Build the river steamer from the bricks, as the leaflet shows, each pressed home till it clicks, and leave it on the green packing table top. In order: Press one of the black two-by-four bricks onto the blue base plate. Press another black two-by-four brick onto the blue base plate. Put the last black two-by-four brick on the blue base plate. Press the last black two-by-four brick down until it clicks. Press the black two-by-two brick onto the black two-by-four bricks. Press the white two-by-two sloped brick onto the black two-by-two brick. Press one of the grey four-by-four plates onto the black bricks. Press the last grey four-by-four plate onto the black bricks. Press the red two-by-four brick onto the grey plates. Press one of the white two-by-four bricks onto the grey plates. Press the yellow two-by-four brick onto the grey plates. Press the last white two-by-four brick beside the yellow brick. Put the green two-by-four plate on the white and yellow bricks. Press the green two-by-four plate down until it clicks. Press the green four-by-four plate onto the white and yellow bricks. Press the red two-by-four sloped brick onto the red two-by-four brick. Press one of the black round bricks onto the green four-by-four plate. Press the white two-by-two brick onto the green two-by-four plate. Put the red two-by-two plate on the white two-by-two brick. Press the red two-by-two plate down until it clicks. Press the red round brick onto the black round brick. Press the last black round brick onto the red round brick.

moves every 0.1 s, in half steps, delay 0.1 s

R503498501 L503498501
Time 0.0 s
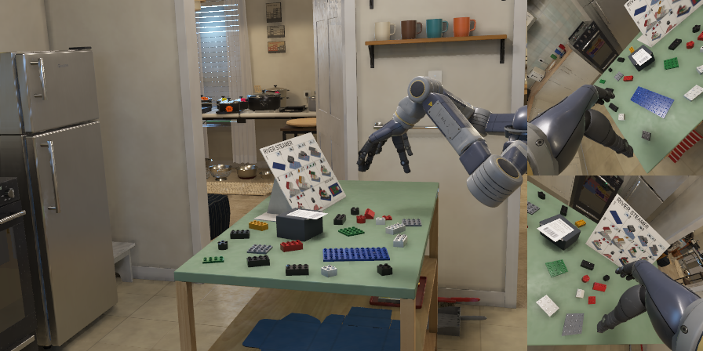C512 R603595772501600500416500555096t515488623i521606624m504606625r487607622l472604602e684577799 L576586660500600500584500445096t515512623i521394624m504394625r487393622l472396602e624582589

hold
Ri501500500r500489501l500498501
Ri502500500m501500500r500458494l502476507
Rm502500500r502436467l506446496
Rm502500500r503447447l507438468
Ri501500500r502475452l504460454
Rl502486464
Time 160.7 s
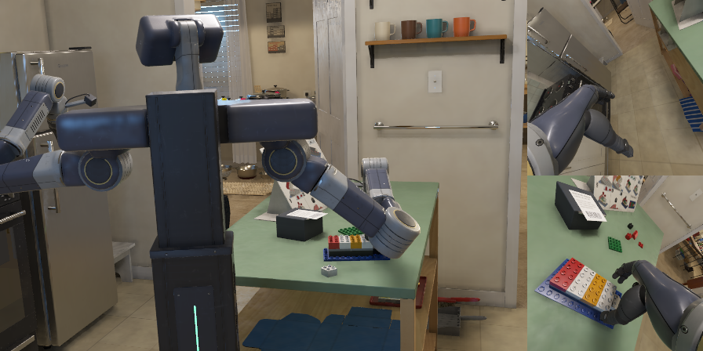C512 R567639691500600500507500600069t515503625i523592626m506583624r490540565l478539559e567609590 L360574686500600500503500400096t515512623i521394624m504394625r487393622l472396602e329570606

Rt500487498i493511498m501467458
Rm501486470l501500501
hold
Rm500499494
Rm500500495
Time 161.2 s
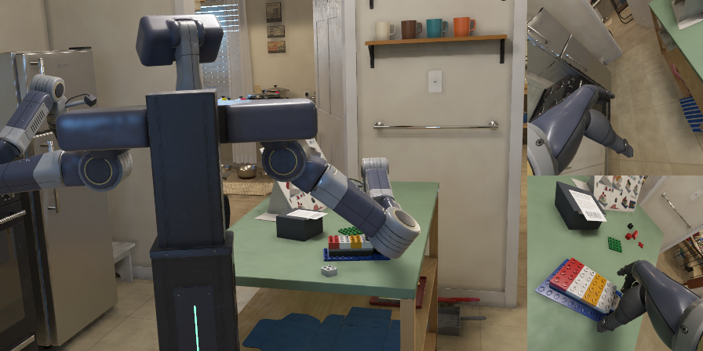C512 R567639691500600500507500600071t515488623i515605624m506543579r490540566l479539560e567609590 L360574686500600500503500400096t515512623i521394624m504394625r487393622l472396602e329570606

hold
hold
hold
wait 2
R476500499t500506502i500498501
R448500500501498502500t500516501i500490501
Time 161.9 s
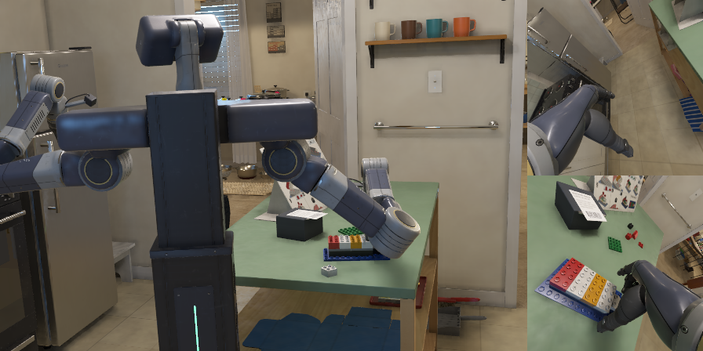C512 R567639691500600500507500600071t515488623i515605624m506543574r490540566l479539560e567609590 L360574686500600500503500400096t515512623i521394624m504394625r487393622l472396602e329570606

R422500500499496503500t500516499i500489502e493510511
R406498501499496503500t500512497i500488499e495512518
R398500501499496503500t500508492i500488491e492518524
R397502502500496504500t501511486i500489488e489522531
R398502501t501510486i501489484e488522536
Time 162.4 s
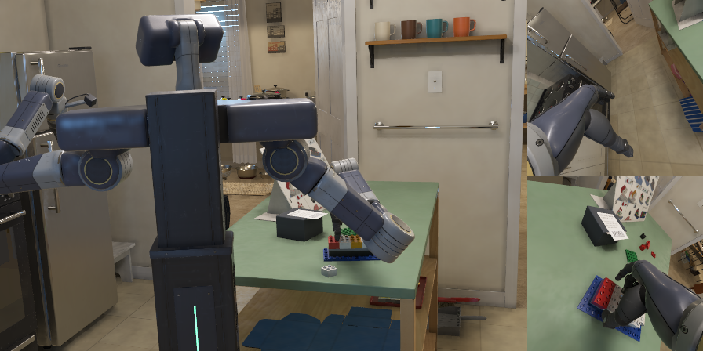C512 R542639691498600500504500600041t515508619i515586621m506543574r490540566l479539560e565613593 L360574686500600500503500400096t515512623i521394624m504394625r487393622l472396602e329570606

R400502499499496503500t500507494i500495497e486522542
R398502501500496504500t500512494i502487493m500500498r500500498l500500498e483522548
R398504501500496504500t500501499i500499499m501500500r499500500l500499500
R400504499499496503500t500505499i501493496m500500499r500500499l500500499
R400504499499496503500t500496499i499504498m500500501r500500501l500500501
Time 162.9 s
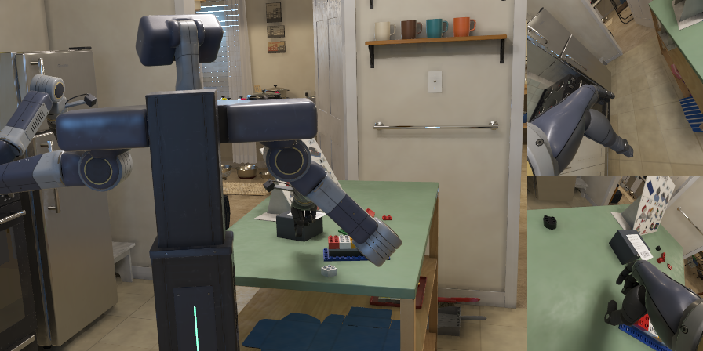C512 R514640692495600500501500600022t516521607i516573609m506543573r490540565l479539559e561620606 L359574686500600500503500400096t515512623i521394624m504394625r487393622l472396602e329570606

R398506501500496504500r500500501
R398506501500496504500i500503499e464516566
R400508499499496503500e462512567
R401510501499496503500e455512567
R400510499500496504500e450510563
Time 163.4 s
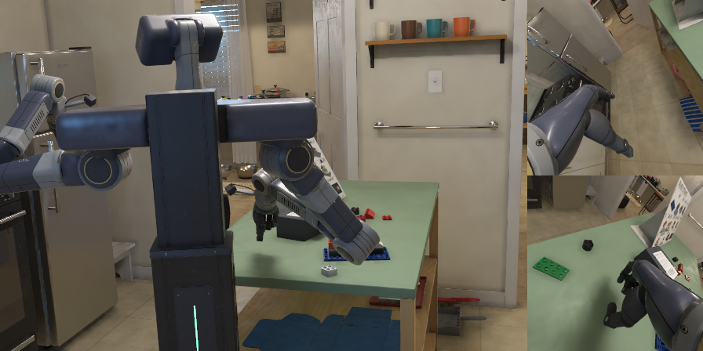C512 R485642692492600499497501600026t516518606i516576607m506543574r490540566l479539560e551625624 L359574686500600500503500400096t515512623i521394624m504394625r487393622l472396602e329570606

R400512499500496504500e448508559
R403518500500496504500e445504556
R406522501502496503500e447502548
R425522498502496503500e457502532
R451520498e471502518
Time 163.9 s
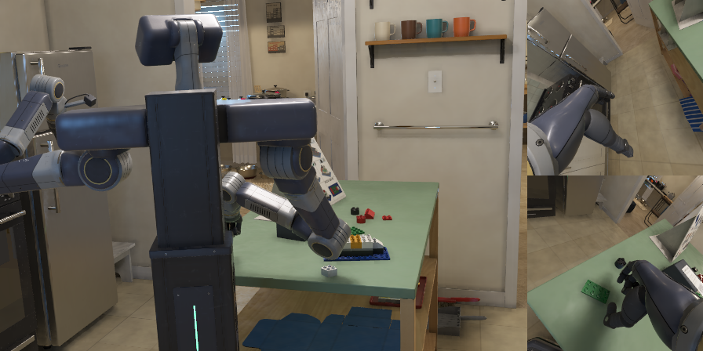C512 R458647693489599499493500600026t516518606i516576607m506543574r490540566l479539560e536627641 L359574686500600500503500400096t515512623i521394624m504394625r487393622l472396602e329570606

R477512498
hold
hold
hold
hold
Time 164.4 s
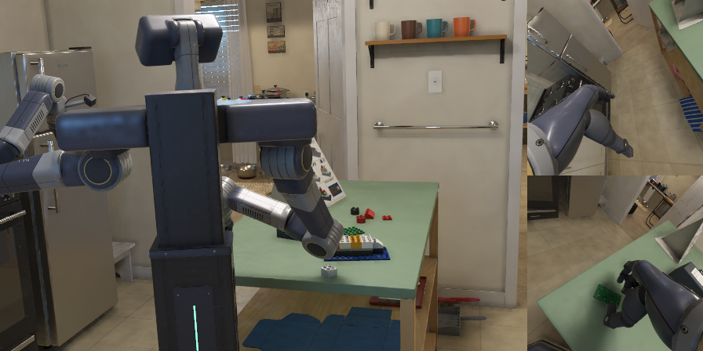C512 R453650692488599499493500600026t516518606i516576607m506543574r490540566l479539560e532627643 L359574686500600500503500400096t515512623i521394624m504394625r487393622l472396602e329570606

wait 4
R502524499500498500500
R500548500
R502544499
R502528499
R502512499
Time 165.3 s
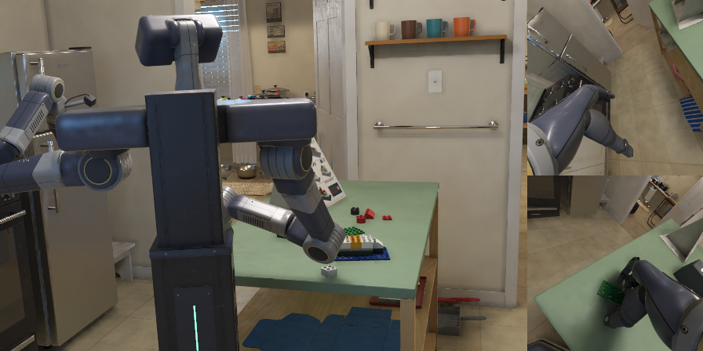C512 R453657693488599499492500600026t516518606i516576607m506543574r490540566l479539560e532629639 L359574686500600500503500400096t515512623i521394624m504394625r487393622l472396602e329570606

hold
hold
Rt501504500i500496500
R502500499t501505500i500495500
hold
Ri500495500
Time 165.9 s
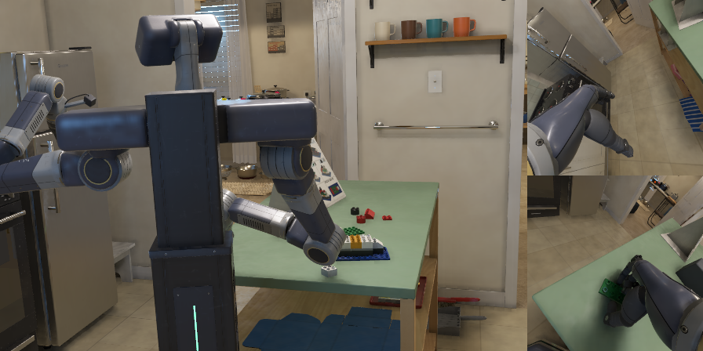C512 R453659693488599499492500600022t517521606i517573607m506543574r490540566l479539560e532630638 L359574686500600500503500400096t515512623i521394624m504394625r487393622l472396602e329570606

Ri500495500
Rt500501500i501495500
Rt499496500i500495500
Rt500501500i500499500
Rt500504499i500497499m500500498r500500498l500500498
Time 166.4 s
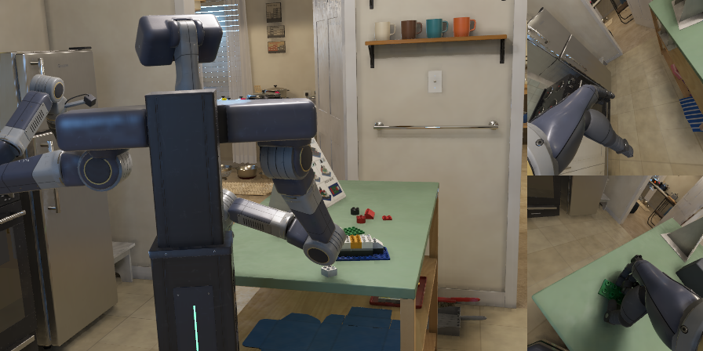C512 R453659693488599499492500600017t517522606i517566608m506543574r490540566l479539560e532630638 L359574686500600500503500400096t515512623i521394624m504394625r487393622l472396602e329570606

Rt501509498i501496498m500500497r500500497
Rt501508498i501494497m500500497l501500497
Rt501508498i502491497m500500497r500500497
Rm500500497r500500497l501501497
Rm500500497
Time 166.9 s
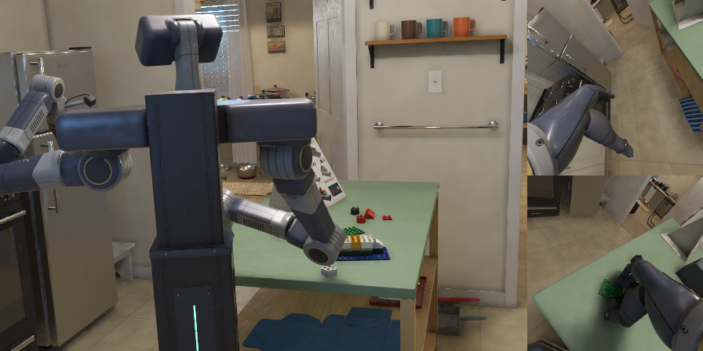C512 R453659693488599499492500600015t517524607i517567608m506543571r490540563l479539557e532630638 L359574685500600500503500400096t515512623i521394624m504394625r487393622l472396602e329570606

Rt500508497i501491496m500500497r500500497l500500498
R502498499m500500497l500500498
R502488499m500500497r500501497l500500498
R508474497501498502500e508490512
R537462498501486502500m500501497r500501498l500501498
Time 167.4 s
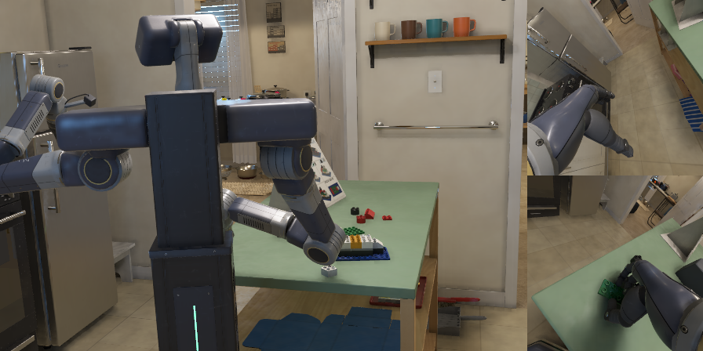C512 R453658693488599499492500600015t517525607i517567608m506544566r490540559l479540553e532629638 L359574686500600500503500400096t515512623i521394624m504394625r487393622l472396602e329570606

R570456498500472500500
R592460496500466500500
R604470496500462500500m500501499r499501499l500501499e594462450
R607476496500462500500e597450448
R608480498500462500500e586444445
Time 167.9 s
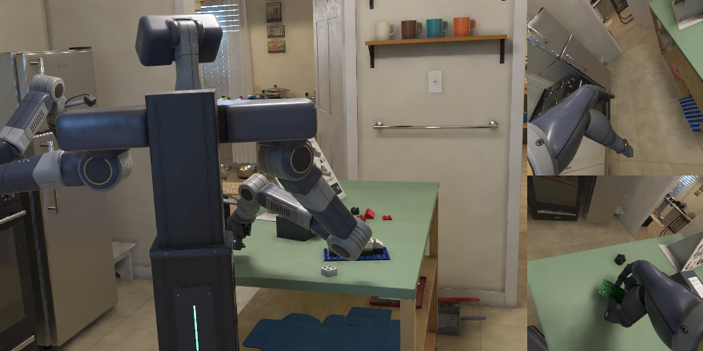C512 R472648692489599497467500594016t517525607i517567608m506545563r490541557l478541551e550623630 L359574685500600500503500400096t515512623i521394624m504394625r487393622l472396602e329570606

R609484497498462501500r500502499
R609488497497462499500
R608490498499462498500
R608490498500462500500
R607492496500462500500
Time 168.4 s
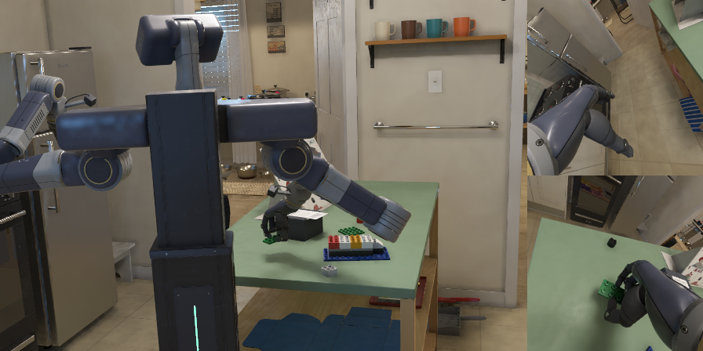C512 R502644692491599492436500576016t517525607i517567608m506545562r490543556l478542551e570608615 L359574685500600500503500400096t515512623i521394624m504394625r487393622l472396602e329570606

R607494496500460500500
R607494496500460500500
R607494496500462500500e516470511
R607494496500462500500e516466521
R608496498500460500500e512466530
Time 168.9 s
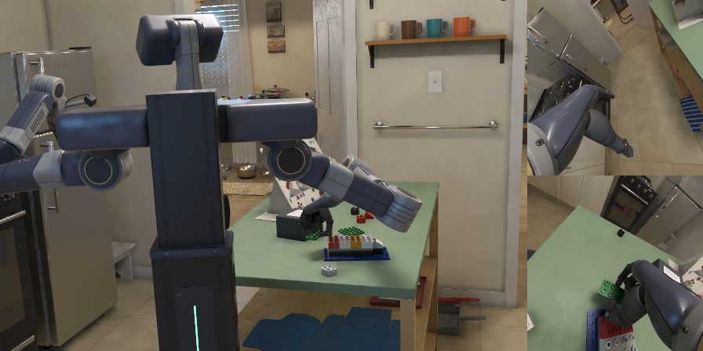C512 R532642691494599489412500548016t517525607i517567608m506545562r490543556l478542551e575600612 L360574686500600500503500400096t515512623i521394624m504394625r487393622l472396602e329570606

R607498496499460498500e510464539
R605500497499462498500e508464542
R595500497499466498500e505466544
R579500497501472497500e502470544
R546506497501484497500
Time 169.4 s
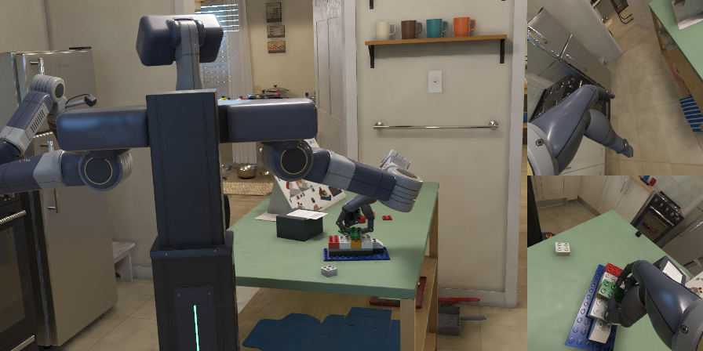C512 R562641691497599488401499514016t517525607i517567608m506545562r490543556l478542551e577591622 L360574686500600500503500400096t515512623i521394624m504394625r487393622l472396602e329570606

R514510496499494498500
R501508497
hold
hold
hold
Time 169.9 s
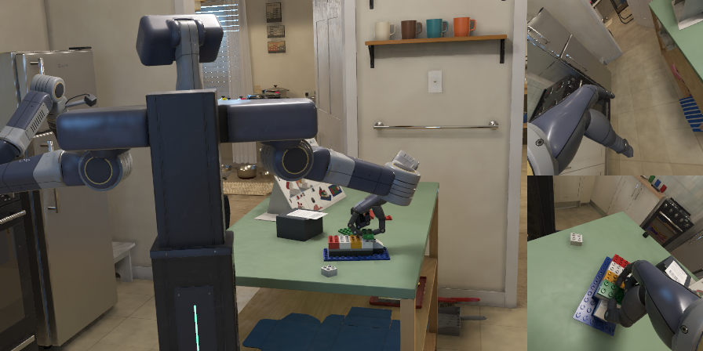C512 R568643691499599487400500507016t517525607i517567608m506545562r490543556l478542551e577589626 L360574685500600500503500400096t515512623i521394624m504394625r487393622l472396602e329570606

hold
hold
R497500499
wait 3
R497502499494500499500
R496504500486500497500
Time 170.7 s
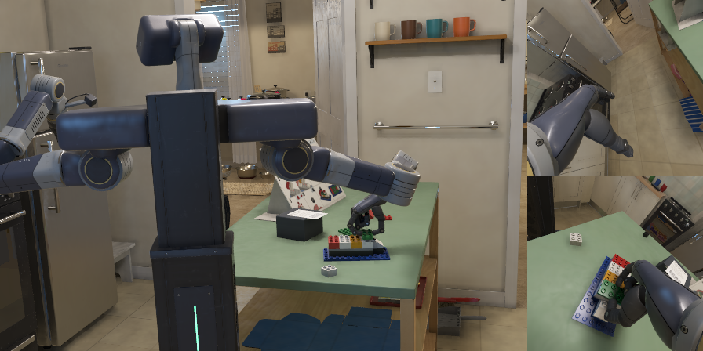C512 R567643691499599487400500507016t517525607i517567608m506545562r490543556l478542551e577589626 L360574686500600500503500400096t515512623i521394624m504394625r487393622l472396602e329570606

R496506500
R499508498
hold
hold
hold
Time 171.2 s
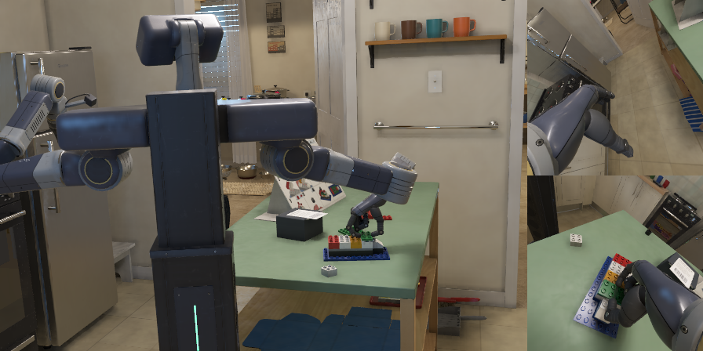C512 R567645691501598481400502507016t517525607i517567608m506545562r490543556l478542551e576589629 L360574686500600500503500400096t515512623i521394624m504394625r487393622l472396602e329570606

hold
Rt499506497i501493497
Rt500502499i500498499
R499500498t500499500i500501500
Rt500497500i500502500
Rt500496501i500503500
Rt499495501i499504500
Rt499497500i499504500
Rt500499499i500504500
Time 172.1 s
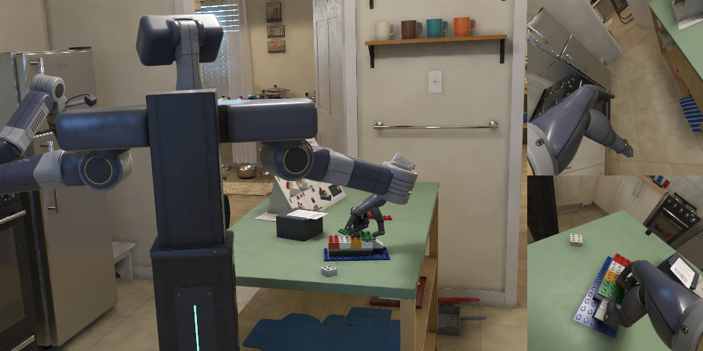C512 R567645691501598481400502507022t517520608i517570608m506545562r490543556l478542551e576589629 L360574686500600500503500400096t515512623i521394624m504394625r487393622l472396602e329570606

Ri500503500
hold
R501496497t500501500
R501484497
R494476499503500501500m500499503r500498502l500499502
R474484500520500502500t500501500i500499500m500498507r500499504l500499503
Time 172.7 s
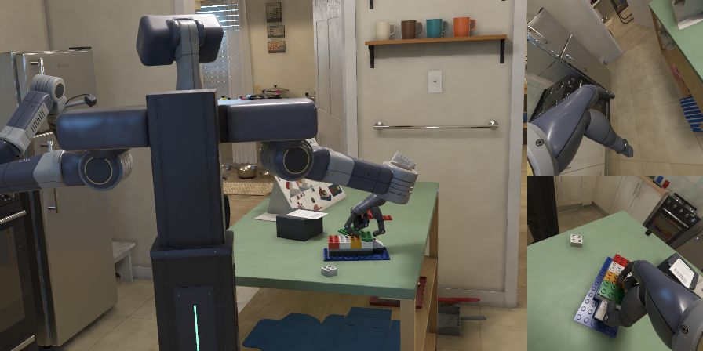C512 R567644691501598481400502507024t517520607i517574608m506545562r490543556l478542551e576589629 L360574686500600500503500400096t515512623i521394624m504394625r487393622l472396602e329570606

R457498499536500501500m500498508r500498507l501498506e508528434
R467506497527500502500m500499507l500499504
R486508497510500501500m500500505r500499503l500500503
R497514499r500500502l500500502
R500520500r500500502
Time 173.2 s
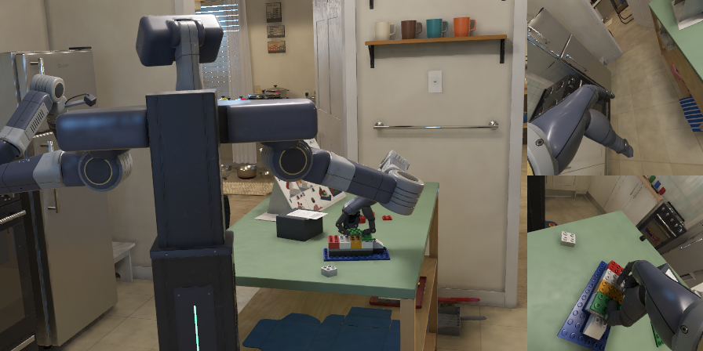C512 R560643691500600500400500507022t517521607i517573608m506543572r490541562l478540556e577593619 L360574685500600500503500400096t515512623i521394624m504394625r487393622l472396602e329570606

R502524499t499500501
R501530497r500500502l501500501
R499536498
R499540498r500499501
R497540499t499498503l500499501
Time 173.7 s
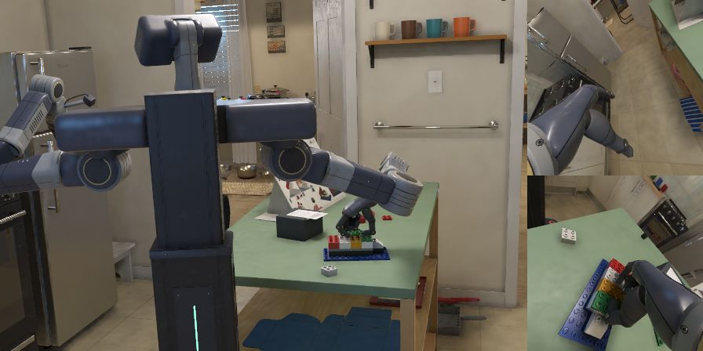C512 R560644692502600500400502507019t517523604i517573608m506543573r490541565l479540558e577594619 L359574685500600500503500400096t515512623i521394624m504394625r487393622l472396602e329570606

R494538499t499497504
Rt499496505
R494538499t499495505
R494534499
R494514499t498494506
R494492499t498494506
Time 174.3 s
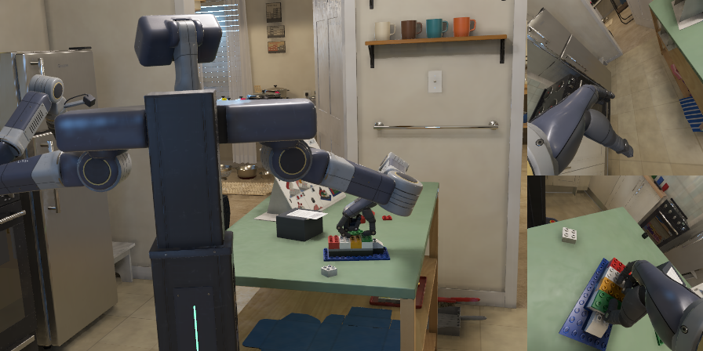C512 R560644691502600500400502507020t517523604i517573608m506543573r490540566l478539559e577594619 L359574685500600500503500400096t515512623i521394624m504394625r487393622l472396602e329570606

R497484499t498495505
R503480501e504486502
R503472512
R501468523t501503498m500500501
R499478517t502504497
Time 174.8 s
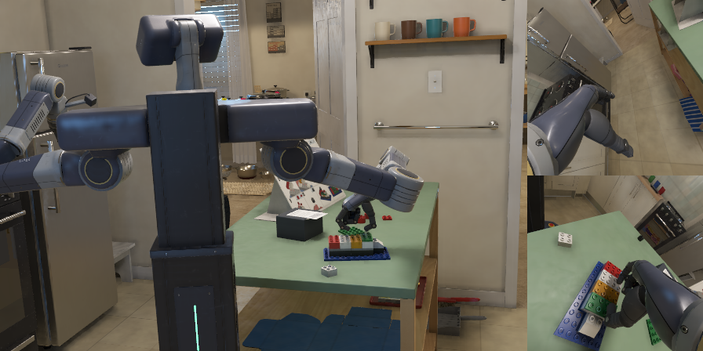C512 R560639694500600500400500507026t515517610i517573608m506543573r490540566l478539559e578592620 L360574685500600500503500400096t515512623i521394624m504394625r487393622l472396602e329570606

hold
hold
Rr500500501
hold
hold
Rt500500501i499501502
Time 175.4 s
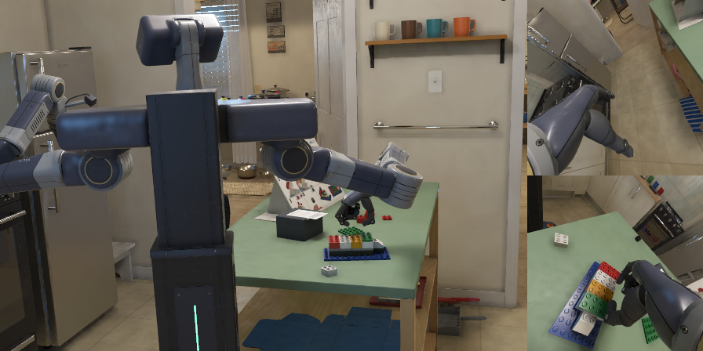C512 R560637696500600500400500507021t517522607i517573608m506543574r490540566l478539559e578590623 L360574686500600500503500400096t515512623i521394624m504394625r487393622l472396602e329570606

Rt500495508i498507510
Rt501485516i498520517
Rt500475516i499526514
Rt497473509i501521506
Rt499480501
Rt499490499i501506499
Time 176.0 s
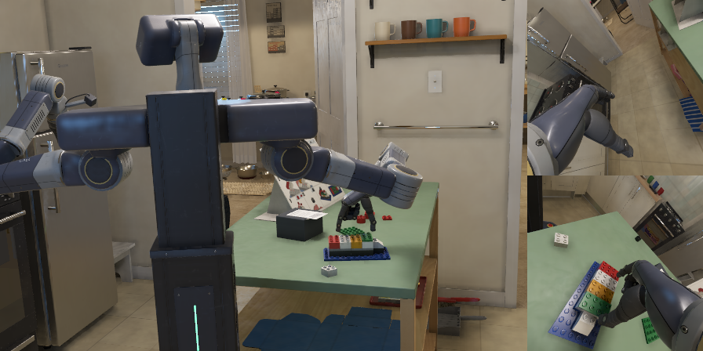C512 R560637696500600500400500507062t516494625i515601625m506543574r490540566l478539559e578590623 L360574686500600500503500400096t515512623i521394624m504394625r487393622l472396602e329570606

Rt500496499i500504499
hold
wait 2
R501498513500514500500t500508501i500492501
R503498531500530500500t500511501i500489501
R503498546500544500500t500512501i500488501
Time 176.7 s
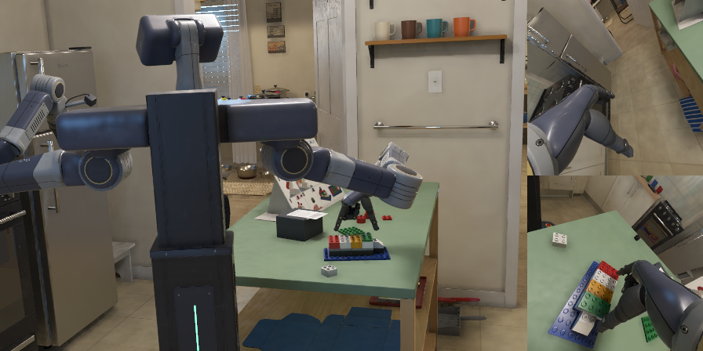C512 R560637697500600500401500511069t515489624i515604624m506543574r490540566l478539559e577590623 L360574686500600500503500400096t515512623i521394624m504394625r487393622l472396602e329570606

R503496557500554500500t500512500i500486500e498500501
R504496559502558499500t500512500i500486500e499500503
R505496561502560499500t500513500i500487500e498502504
R504496562503560501500t500513500i500487500e498500508
R503498560503560501500t500511500i500489500
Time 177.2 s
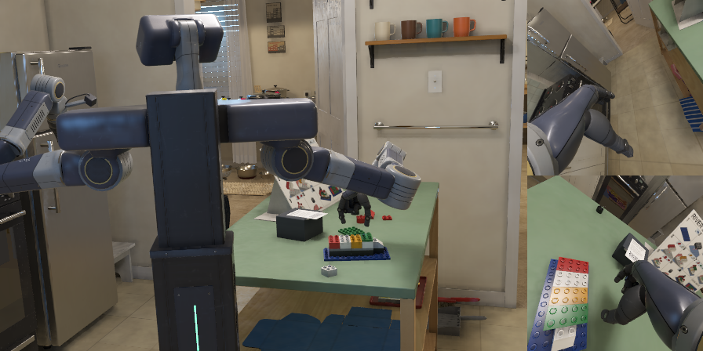C512 R561637712500600499418500558038t515509624i515582625m506543574r490540566l478539559e577591625 L360574686500600500503500400096t515512623i521394624m504394625r487393622l472396602e329570606

R503502560502560499500t500510500i500495500
R504504562502560499500t500498500
R505504561502560499500t500502499i500495499m500500499r500500499l500500499e497486525
R504508559500560500500t500501500i500498500m500501500l501500500e494484532
R501512558502560499500t500505500i500497500e491482539
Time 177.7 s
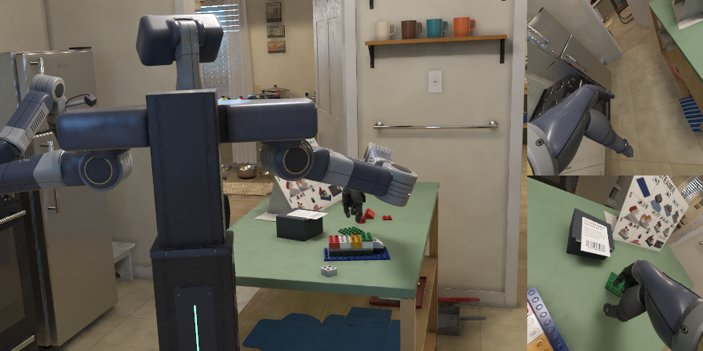C512 R563638730500600499463500593025t515518624i515573625m506543574r490540566l478539559e576590629 L360574686500600500503500400096t515512623i521394624m504394625r487393622l472396602e329570606

R503518557502560499500t500509499i500494499m500500498r500501498l500501498
R504524554502560499500t500501500i500499500m500500501r500500501l500500501
R502532548502558499500i499502500m500500501r500500501l500500501
R503532534501546497500
R502526518501534497500
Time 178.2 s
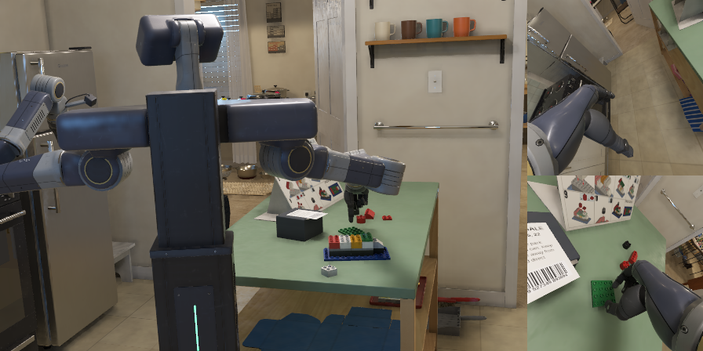C512 R563644746499600500520500598018t515524624i515569625m506544574r490540566l479539559e571587642 L360574686500600500503500400096t515512623i521394624m504394625r487393622l472396602e329570606

R502514506502518499500
hold
hold
hold
R499510498
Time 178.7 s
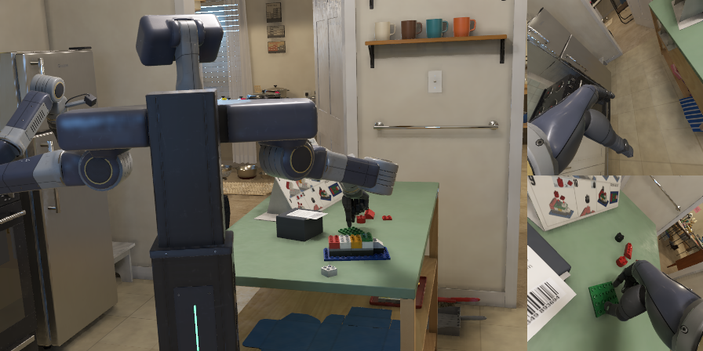C512 R564647748500600501535499594020t515522624i515571625m506544575r490540566l479539560e568588646 L360574685500600500503500400096t515512623i521394624m504394625r487393622l472396602e329570606

R501520497
R501524497498500501500
R499520498e494502506
R499510498
R501502497
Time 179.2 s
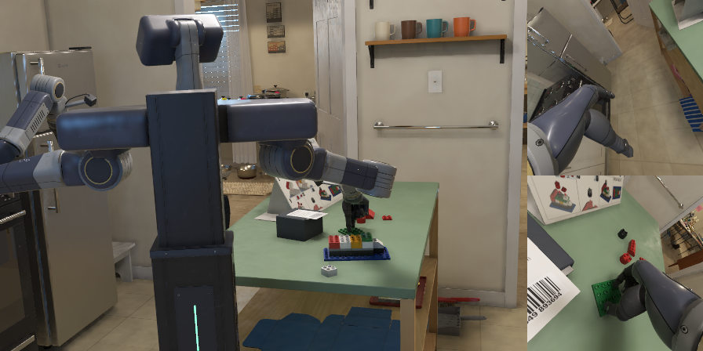C512 R563652748500600500534500594020t515522624i515571625m506544575r490540566l479539560e567590646 L360574686500600500503500400096t515512623i521394624m504394625r487393622l472396602e329570606

Ri500501501
Rt499504500i500498500
Ri500496500
Rt500504500i500495500
Rt500504500
Rt500504500i500496500
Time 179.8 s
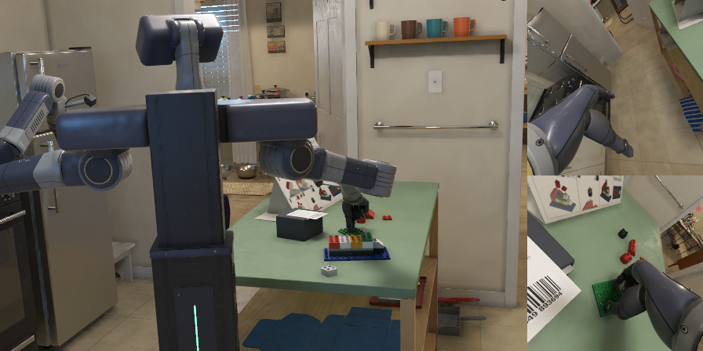C512 R563652748500600500534500594016t515525624i515569625m506544574r490540566l479539560e567590646 L360574685500600500503500400096t515512623i521394624m504394625r487393622l472396602e329570606

Rt500499500i500495500
Ri500495500
Rt500501500i500499500
Rt501509498i501492498m500500499r500500499l500500499
Rm500500497r500500497l500500498
Rl500500497
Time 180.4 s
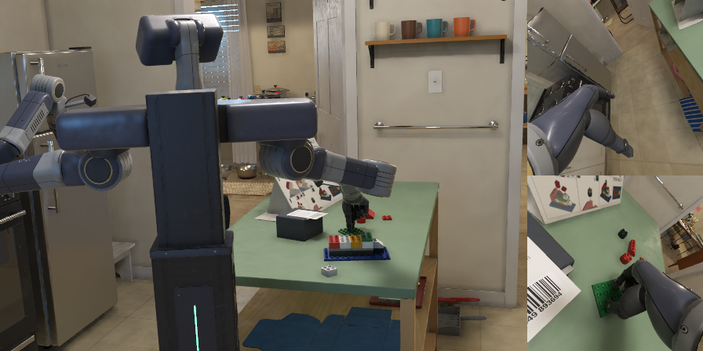C512 R564652748500600500534500594012t515527624i515565625m506544574r490540566l479539559e567590646 L360574686500600500503500400096t515512623i521394624m504394625r487393622l472396602e329570606

Rt500507499m500500497r500500497
Ri501494498m500500498r500501498l500501498
Rt500505499i501495498m500500498
Rt500506498i501494498m500500498r500501498l500501499
R501502497t500507498i501492498m500500498l501500499
R501492497t500508498i501491498m500500498r500501498l501500498
R501476494500502500500t501510497i502490497m500500498
